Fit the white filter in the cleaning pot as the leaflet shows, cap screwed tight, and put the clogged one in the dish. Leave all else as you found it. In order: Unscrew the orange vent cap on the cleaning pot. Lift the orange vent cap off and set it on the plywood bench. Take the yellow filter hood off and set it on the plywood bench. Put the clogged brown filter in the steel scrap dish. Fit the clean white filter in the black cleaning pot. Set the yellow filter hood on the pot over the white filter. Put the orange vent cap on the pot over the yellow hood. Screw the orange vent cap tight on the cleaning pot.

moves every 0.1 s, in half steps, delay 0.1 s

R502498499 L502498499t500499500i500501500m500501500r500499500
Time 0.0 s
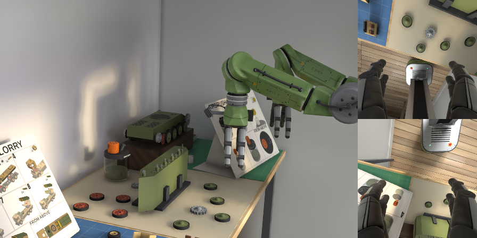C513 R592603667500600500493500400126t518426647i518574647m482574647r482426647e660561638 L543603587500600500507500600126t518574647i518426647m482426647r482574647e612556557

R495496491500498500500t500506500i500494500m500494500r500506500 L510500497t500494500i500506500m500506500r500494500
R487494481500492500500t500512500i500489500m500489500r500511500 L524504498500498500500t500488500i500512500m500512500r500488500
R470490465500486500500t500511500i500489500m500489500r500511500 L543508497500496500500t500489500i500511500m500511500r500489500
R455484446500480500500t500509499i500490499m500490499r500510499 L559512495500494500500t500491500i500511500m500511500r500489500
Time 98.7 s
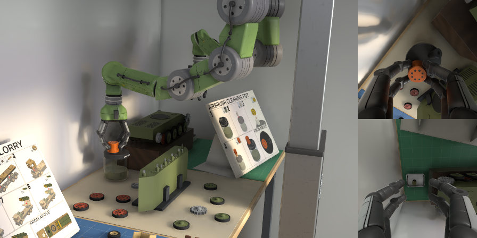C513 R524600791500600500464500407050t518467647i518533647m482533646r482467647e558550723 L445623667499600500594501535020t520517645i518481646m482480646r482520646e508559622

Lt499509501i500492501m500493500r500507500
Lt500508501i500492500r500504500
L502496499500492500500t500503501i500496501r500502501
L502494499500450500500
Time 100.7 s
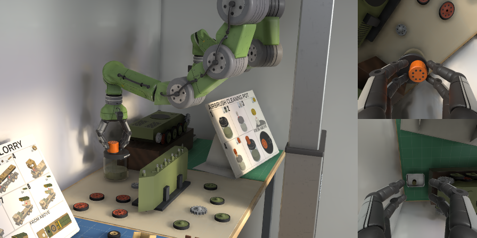C513 R524600791500600500464500407050t518467647i518533647m482533646r482467647e558550723 L445623667500600500412500453038t519527646i518473647m482473647r482527647e508565622

L501500497502380499500
L501498497500380500500
L501498497500380500500t500498500i500503500m500504500r500497500
L502500499500382500500t500495500i500505500m500506500r500495500
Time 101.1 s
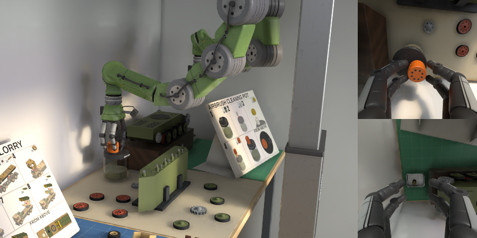C513 R524600791500600500464500407050t518467647i518533647m482533646r482467647e558550723 L445623667500600500481500402038t519527646i518473647m482473647r482527647e508566622

L501500497500390500500i500505500m500506500r500495500
L501498497501430502500t500495500i500505500m500506500r500495500
L503500496500474500500t500495500i500505500m500505500r500495500
Lt500497500i500505499m500506499r500495499
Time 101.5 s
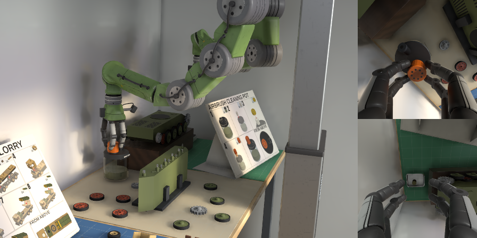C513 R524600791500600500464500407050t518467647i518533647m482533646r482467647e558550723 L445623667500600500552500415027t519521646i518478647m482479647r482522647e508567622

L503502496500508500500t500491496i500515494m500517493r500485494
L503504496500550500500t500490496i500517493m500519492r500483493
L503504496500596500500t500493497i500512496m500513495r500488495
L503504496500616500500t500490496i500516494m500518493r500483493
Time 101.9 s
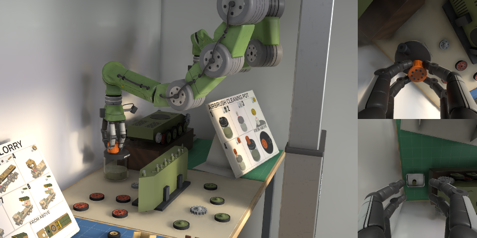C513 R524600791500600500464500407050t518467647i518533647m482533646r482467647e558550723 L445623667500600500541500409018t519517645i518483645m482483646r482517645e508566622

L503504496500620500500t499489496i500519493m500520492r500480492
L503504496500620500500t499489495i500519492m500521491
L503502496500620500500
L503502496499620498500m500520492
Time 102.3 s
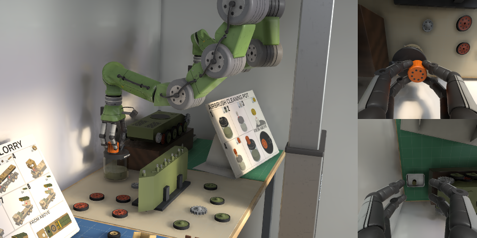C513 R524600791500600500464500407050t518467647i518533647m482533646r482467647e558550723 L445623667499600500456500410017t519516645i518483645m482483646r482517645e508566622

L503502496499622498500
L503502496500620500500t500488495i500519492m500521491r500479491
L503502496500620500500i500520492r500478491
L503502496500620500500
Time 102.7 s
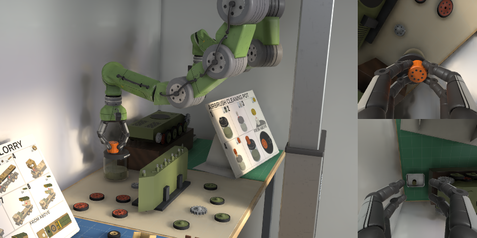C513 R524600791500600500464500407050t518467647i518533647m482533646r482467647e558550723 L445623667500600500402500479017t519516645i518483645m482484646r482517645e508564622

L503502496500622500500
L503502496500620500500
L503502496500620500500
L503502496500622500500
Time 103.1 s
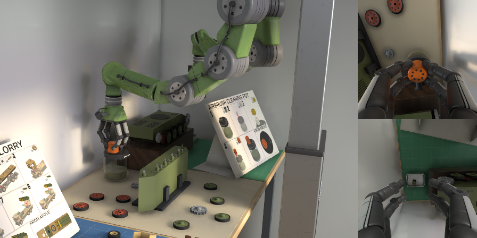C513 R524600791500600500464500407050t518467647i518533647m482533646r482467647e558550723 L445624667500600500422500563017t519516645i518484645m482484646r482517645e508563622

L503502496500622500500
L503502496500620500500
L503502496500620500500
L503502496500622500500i500519492m500520491r500479491
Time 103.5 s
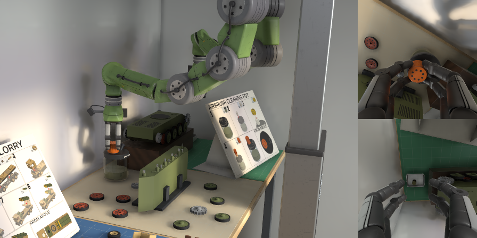C513 R524600791500600500464500407050t518467647i518533647m482533646r482467647e558550723 L445624667500600500501500600017t519516645i518484645m482484646r482517645e508561622

L503502496500620500500t499491497i500514495m500515494r500484494
L503500496500620500500t500497499i500505498m500505498r500494498
L503500496500612500500t500501500i500499500m500499500r500501500
L503500496500570500500t500501500m500499500r500501500
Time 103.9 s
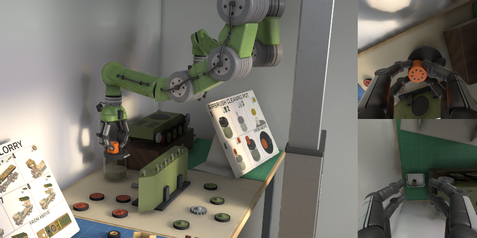C513 R524600791500600500464500407050t518467647i518533647m482533646r482467647e558550723 L445624667500600500579500562018t519517645i518483645m482483646r482517645e508560622

L503500496500526500500t500502500i500499500m500499500r500501500
Lt500502500i500499500m500498500r500502500
Lt500506500i500495500m500493500r500506500
Lt499508501i500493501m500491501r500506501
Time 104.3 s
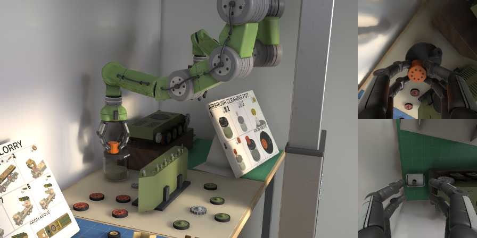C513 R524600791500600500464500407050t518467647i518533647m482533646r482467647e558550723 L445624667500600500594500534023t520519645i518480646m482481646r482520646e508559622

Li500492501r500505501
L502498499500492500500t499503501i500496501m500497500
L502494499500452500500r500502500
L502492499500408500500
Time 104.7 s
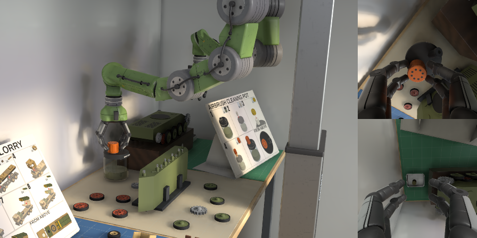C513 R524600791500600500464500407050t518467647i518533647m482533646r482467647e558550723 L445624667500600500593500536038t519527646i518473647m482473647r482525647e508559622

L501494497500388500500
L499496498501382502500
L501500497501382502500
L501500497500384500500
